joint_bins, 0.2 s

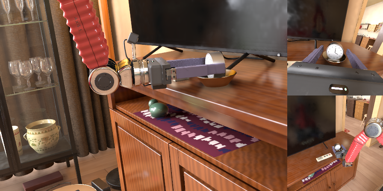R joints 66 51 113 47 -77 -12, 121 -698 852, -36 -93 -3, -93 36 0, 99. Camera -525 -195 1003, 88 -41 -25, -45 -89 -11

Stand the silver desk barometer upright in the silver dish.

118 119 143 137 122 131 197
